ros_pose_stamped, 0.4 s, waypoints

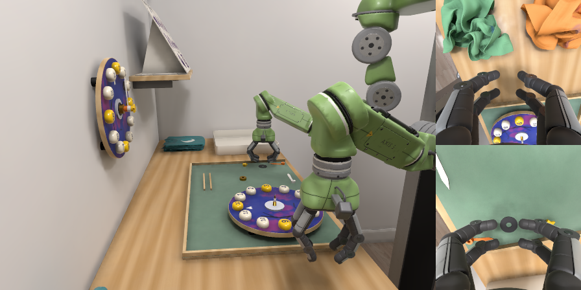R 391 -374 32, 0 0 -100, 98 -21 0, 32, tips 18 -24 131, 18 24 131, -18 24 131, -18 -23 131. L 431 338 123, 0 0 -100, 98 -18 0, 29, tips 19 23 147, 18 -23 146, -18 -23 146, -18 22 146. Base. Camera 643 784 463, -5 -96 -29, -100 6 -2
right_pose: {position: {x: 0.3912, y: -0.3744, z: 0.0318}, orientation: {x: -0.777, y: -0.629, z: 0.002, w: 0.000}}
right_gripper: {position: 0.0316}
right_thumb: {thumb_x: 0.0183, thumb_y: -0.0239, thumb_z: 0.1308}
right_index: {index_x: 0.0184, index_y: 0.0237, index_z: 0.1306}
right_middle: {middle_x: -0.0184, middle_y: 0.0239, middle_z: 0.1306}
right_ring: {ring_x: -0.0184, ring_y: -0.0234, ring_z: 0.1305}
left_pose: {position: {x: 0.4312, y: 0.3382, z: 0.1229}, orientation: {x: 0.767, y: 0.641, z: -0.001, w: 0.001}}
left_gripper: {position: 0.0293}
left_thumb: {thumb_x: 0.0186, thumb_y: 0.0228, thumb_z: 0.1466}
left_index: {index_x: 0.0184, index_y: -0.0226, index_z: 0.1464}
left_middle: {middle_x: -0.0184, middle_y: -0.0228, middle_z: 0.1465}
left_ring: {ring_x: -0.0184, ring_y: 0.0223, ring_z: 0.1464}
base: {forward: 0.0000, left: 0.0000, turn_left: 0.000}

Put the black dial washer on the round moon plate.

right_pose: {position: {x: 0.3927, y: -0.3739, z: 0.0037}, orientation: {x: -0.777, y: -0.629, z: 0.002, w: 0.000}}
right_gripper: {position: 0.0313}
right_thumb: {thumb_x: 0.0183, thumb_y: -0.0238, thumb_z: 0.1308}
right_index: {index_x: 0.0184, index_y: 0.0235, index_z: 0.1307}
right_middle: {middle_x: -0.0184, middle_y: 0.0242, middle_z: 0.1308}
right_ring: {ring_x: -0.0184, ring_y: -0.0237, ring_z: 0.1306}
left_pose: {position: {x: 0.4312, y: 0.3383, z: 0.1229}, orientation: {x: 0.767, y: 0.641, z: -0.002, w: 0.001}}
left_gripper: {position: 0.0292}
left_thumb: {thumb_x: 0.0186, thumb_y: 0.0222, thumb_z: 0.1465}
left_index: {index_x: 0.0184, index_y: -0.0229, index_z: 0.1465}
left_middle: {middle_x: -0.0184, middle_y: -0.0232, middle_z: 0.1466}
left_ring: {ring_x: -0.0184, ring_y: 0.0222, ring_z: 0.1463}
base: {forward: -0.0001, left: 0.0000, turn_left: 0.000}
